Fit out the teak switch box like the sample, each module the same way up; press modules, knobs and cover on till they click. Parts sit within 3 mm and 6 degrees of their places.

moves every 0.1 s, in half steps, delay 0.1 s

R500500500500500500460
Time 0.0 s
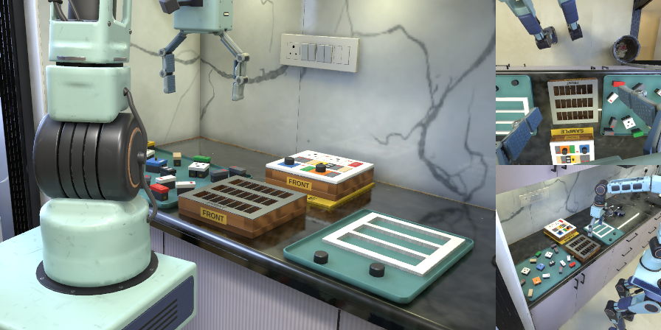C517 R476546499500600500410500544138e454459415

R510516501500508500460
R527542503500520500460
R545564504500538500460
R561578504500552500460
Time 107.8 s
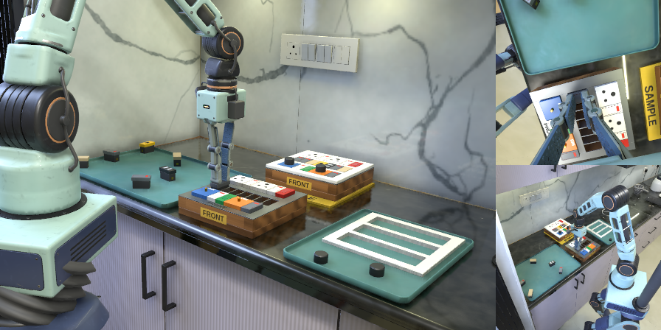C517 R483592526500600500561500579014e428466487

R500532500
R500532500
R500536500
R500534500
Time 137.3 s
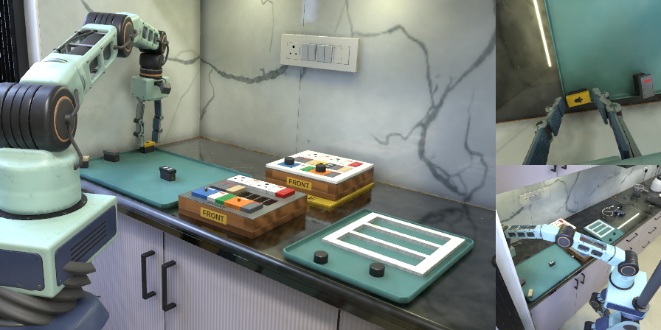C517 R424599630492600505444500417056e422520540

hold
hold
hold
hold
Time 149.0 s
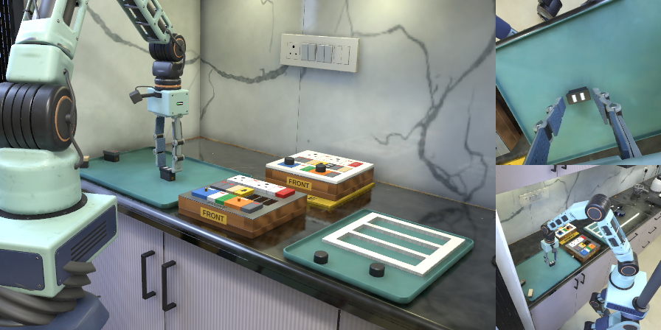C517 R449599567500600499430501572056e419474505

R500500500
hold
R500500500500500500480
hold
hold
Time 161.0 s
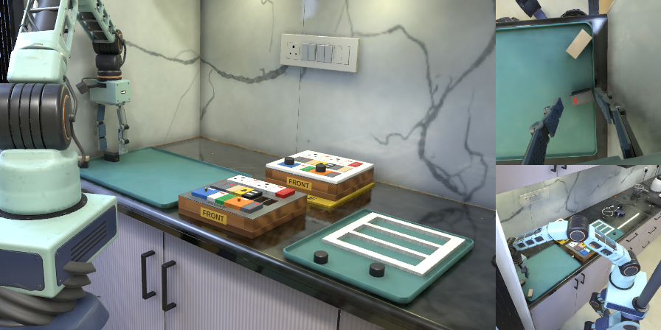C517 R404599604500600500413500550064e403492524

R500500500
hold
R500500500500500500471
hold
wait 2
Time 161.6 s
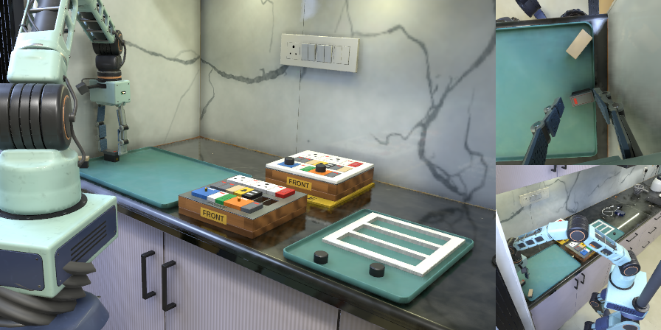C517 R404599604500600500413500550057e403492524

hold
hold
hold
R500500500500500500490
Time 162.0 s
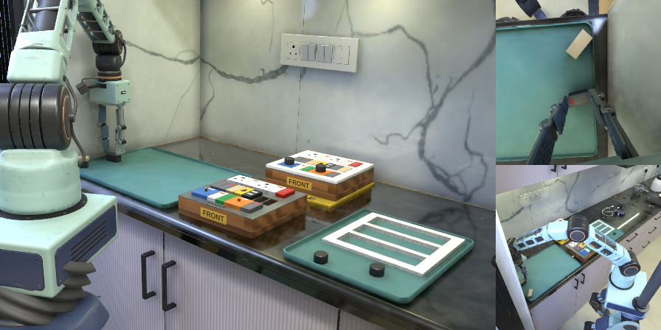C517 R404599604500600500413500550043e403492524

R500496500
R500468500
R505436495
R525420477
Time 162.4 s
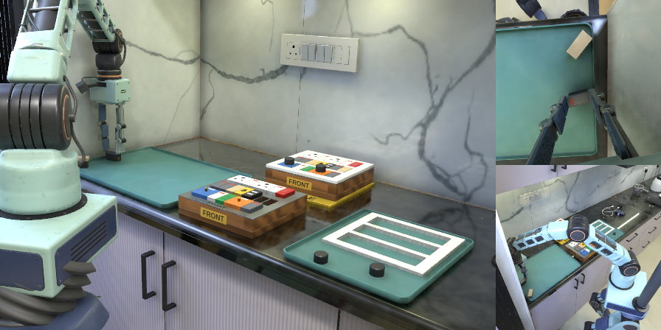C517 R404597604500600500413500550043e403491523

R550428453
R574452432498498500500
R588478418498494500500
R594494413498482500500
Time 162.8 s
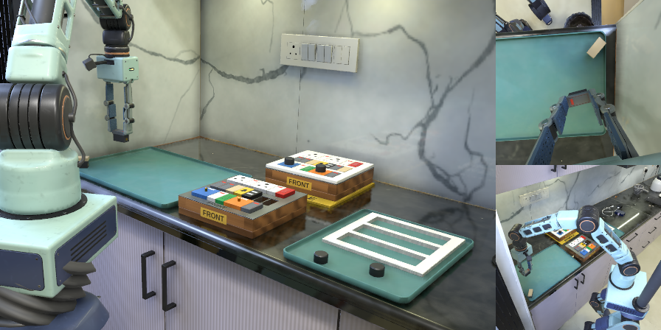C517 R414582594500600500413500549043e408480512

R594498413498470498500
R594500413498464498500
R592500413498460498500
R593500411498454500500
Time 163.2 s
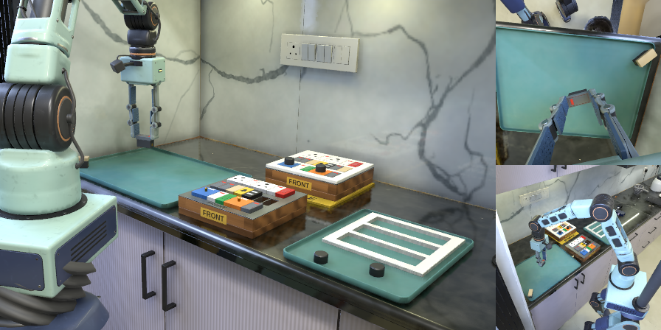C517 R434581575500600500405500531043e416470499

R592500413500452500500
R592500415500450500500
R594500413498448498500
R594500413498448498500
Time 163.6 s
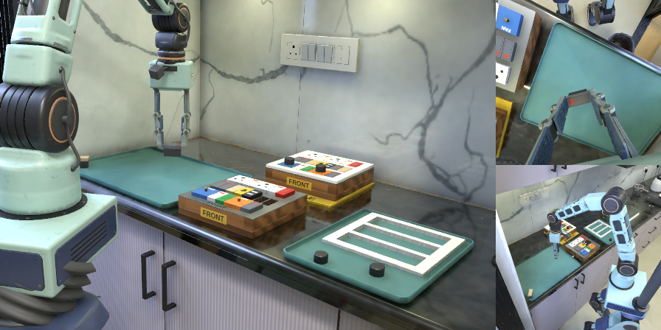C517 R455581556500600501400500496043e423465487

R592500415500448498500
R594500413500448498500
R594500413498448498500
R592500413498452500500
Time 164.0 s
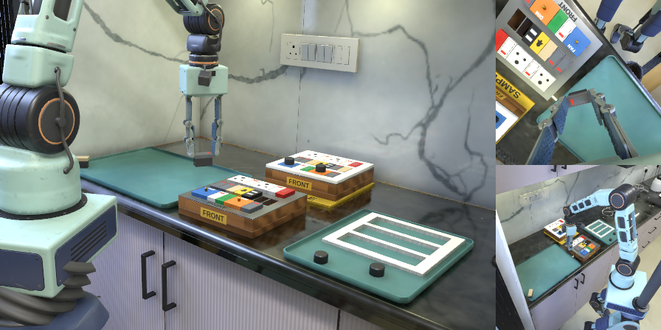C517 R475581537500600501409500458043e428463479

R592500413498454500500
R584500420500460498500
R577500427500468498500
R567500439500476498500
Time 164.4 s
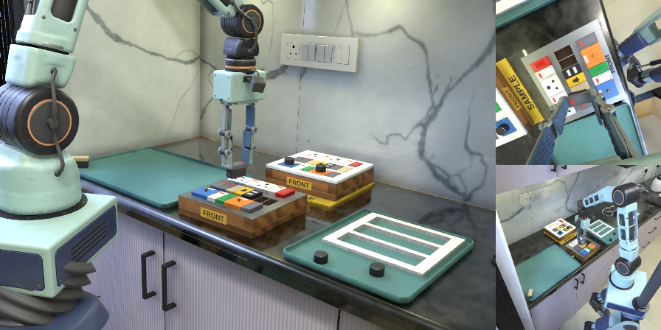C517 R495581519500600500428500430043e434464475

R554500451500482498500
R531500472498488498500
R511500491
hold
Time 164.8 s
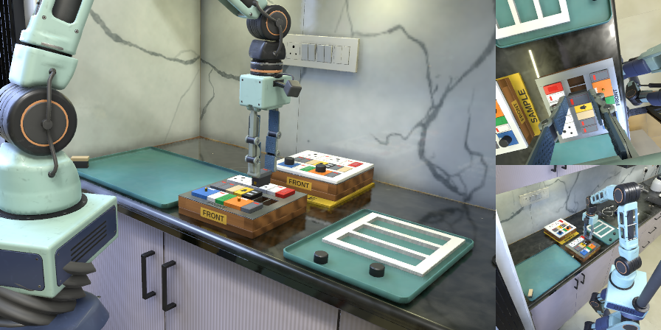C517 R506581508500600500439500421043e439465474

hold
hold
hold
R498510502
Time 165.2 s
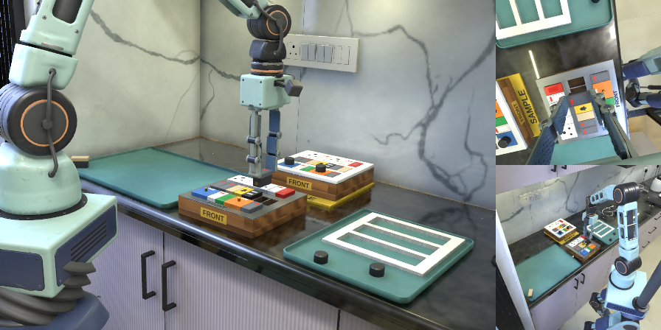C517 R506581508500600500439500421043e439465474

R498520502500500502500
R498526502
R500524500
R500522500
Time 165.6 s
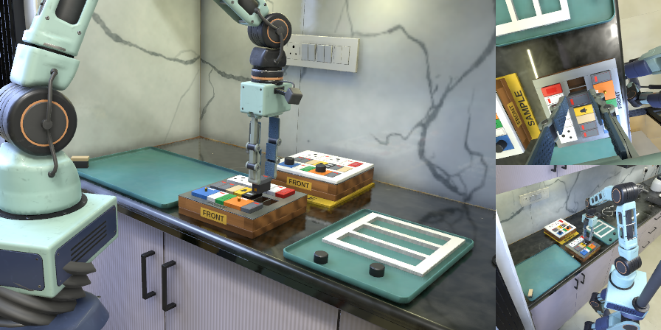C517 R506585508499600500439499421043e441466476

R500520500
R498518500
R500516500
R500520500
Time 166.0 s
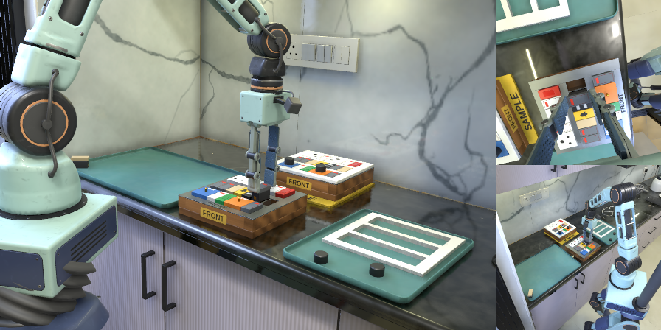C517 R506590508499600500439499421043e443467477

R500528500
R502530500
hold
R500502500
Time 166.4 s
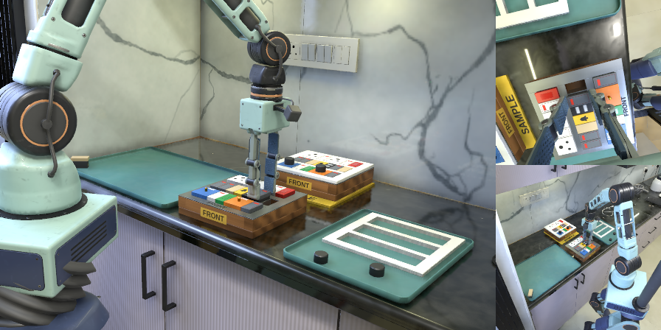C517 R506593508499600500439499421043e444468478

R500498500
hold
hold
R500498500500500500510
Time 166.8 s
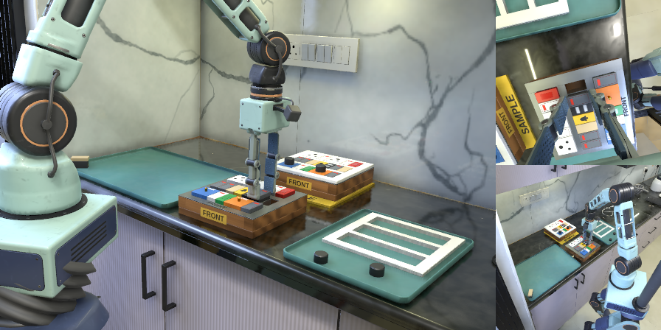C517 R506593508499600500439499421043e444468478

R500498500498500500508
hold
R500500502500500500500
R500496502
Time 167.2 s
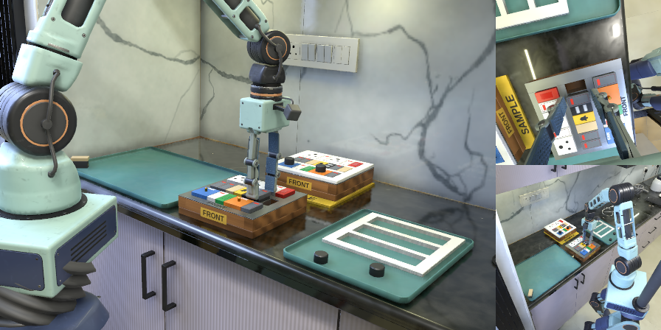C517 R506593508499600499439499421051e444468478

R496490503
R496490503
R498494500
hold
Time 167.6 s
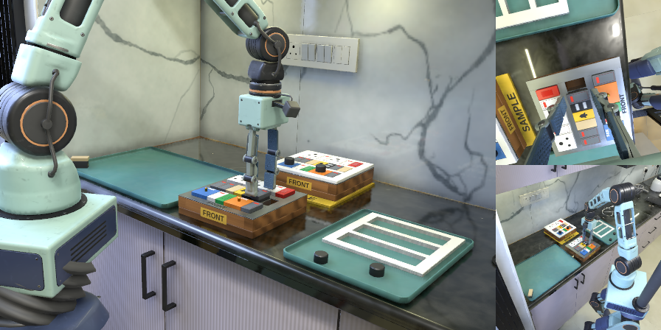C517 R505591509499600499439499421051e443467478

hold
hold
R500500500500500500463
hold
hold
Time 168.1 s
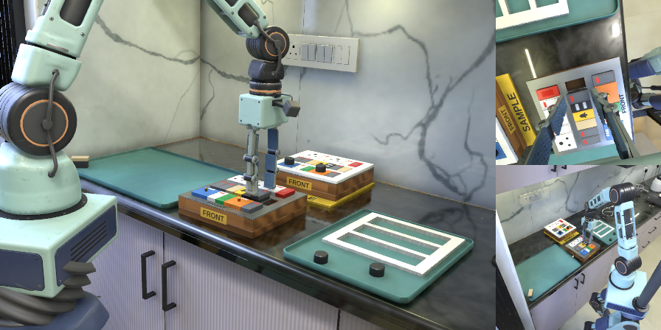C517 R505591509499600499439499421046e443467478

hold
hold
hold
R500506500
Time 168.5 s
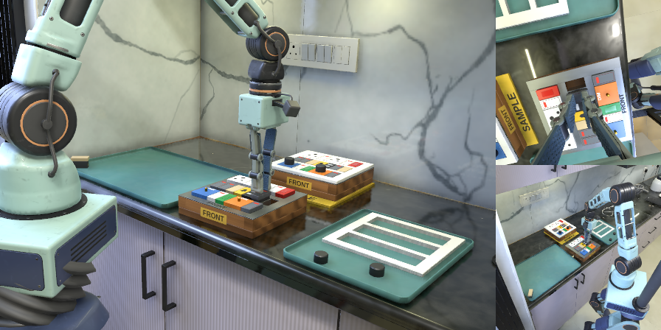C517 R505591509499600499439499421014e443467478

R500514500
R500520500
R500522500
R500530500
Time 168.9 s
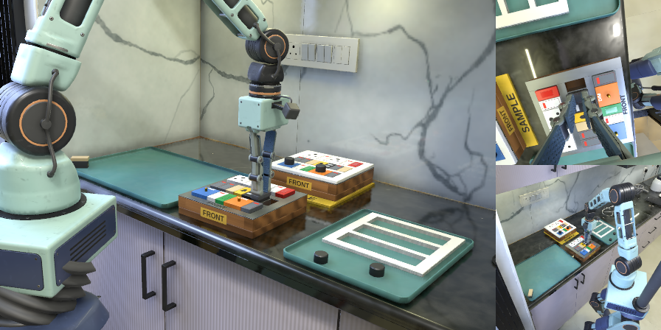C517 R505592509500600500439500421014e444467478

R500536500
R500540500
R500536500
R500534500
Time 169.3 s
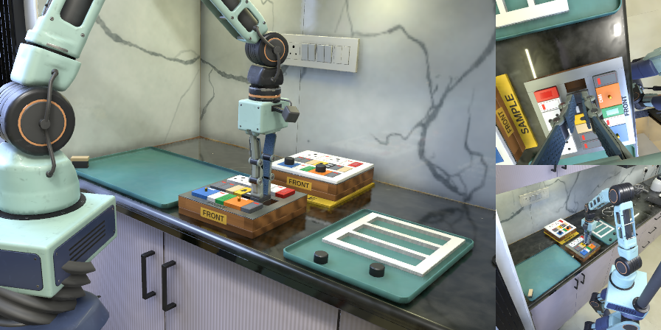C517 R505593509500600500439500421014e445468479

R500526500
R500516500
R500506500
R500500500
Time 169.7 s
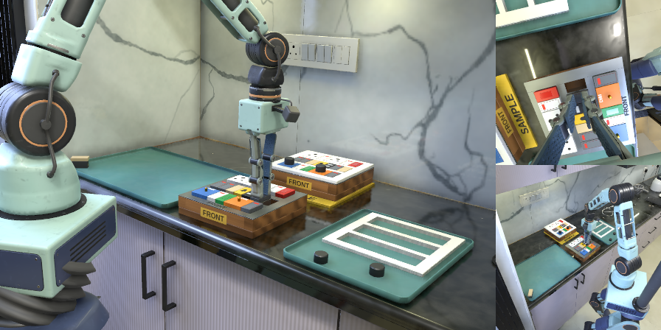C517 R505593509499600499439499421014e445468479

hold
hold
R494470503500502500540
R485442510500504500540
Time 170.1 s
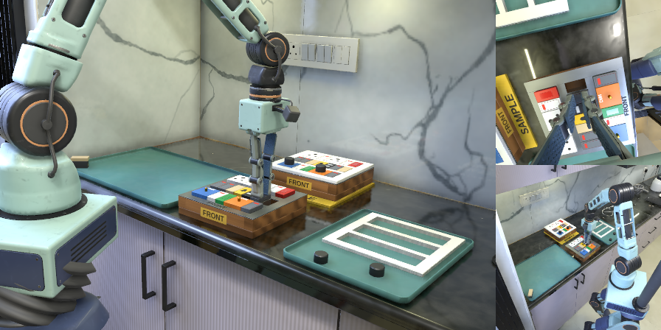C517 R505593509499600499439499421014e444468478

R455440528500508500540
R428458548500512500534
R407478563500516500500
R400492568500518500500
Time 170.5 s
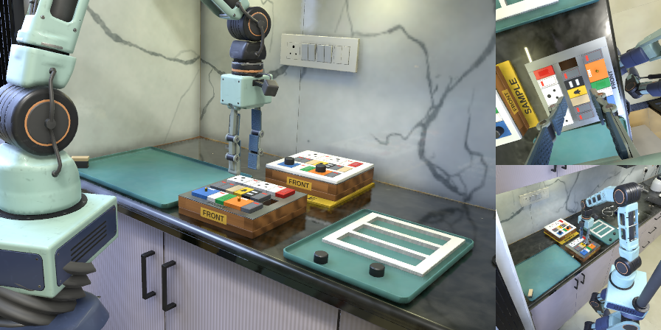C517 R494581516500600500433500425055e435464474

R396500570500520500500
R398500570500522502500
R398500570500522502500
R396500570500522502500
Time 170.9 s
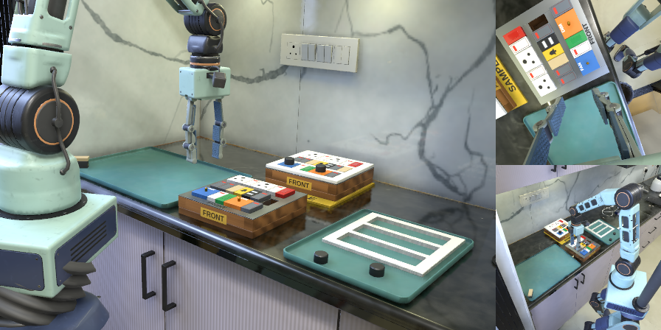C517 R471581532500600499423500437056e427462474

R398500568500524502500
R400500568502524502500
R398502570502524500500
R396500570500524500500
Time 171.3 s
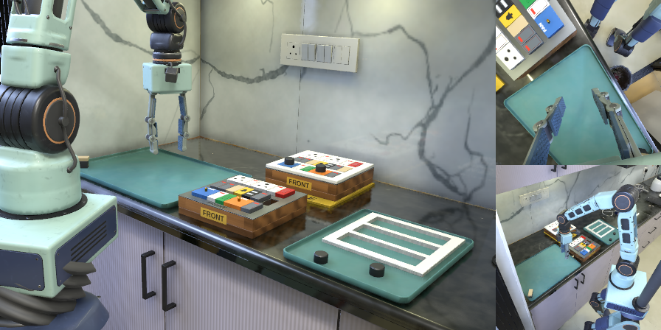C517 R449581547500600500413500451056e422462478

R396500570500524502500
R398500570502524502500
R398502570502522502500
R398500568502522502500e468518549
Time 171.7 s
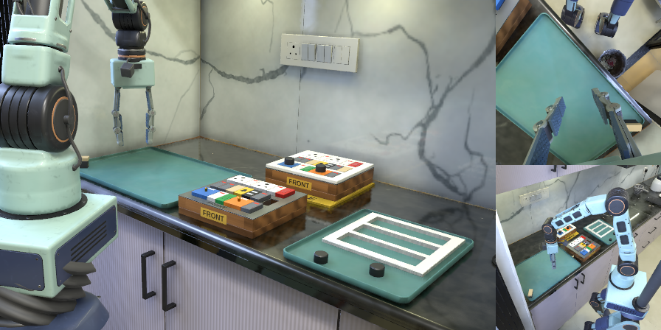C517 R426581562500600499405500467056e418464486

R400500568500522502500
R398500570502520500500
R406502565502516500500
R415500558502512502500
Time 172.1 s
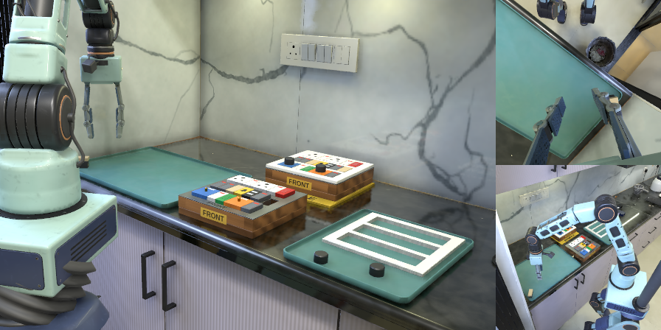C517 R404581577501600500402501482056e411469498

R430500548502510502500
R441500540500508502500
R465500523
hold
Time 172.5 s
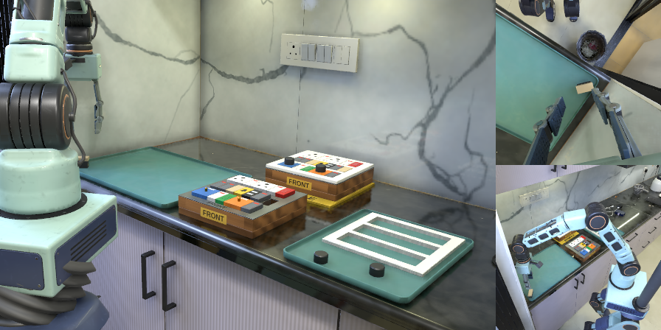C517 R390581587500600499401500489056e404475507

R502498500502500500500
hold
hold
R492524497508500501500
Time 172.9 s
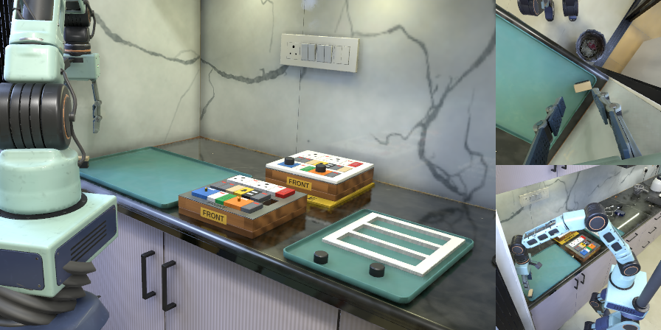C517 R390581587500600500401500489056e404476507

R483548494514502502500
R485556494512502500500
R492552497508500501500
R496546499
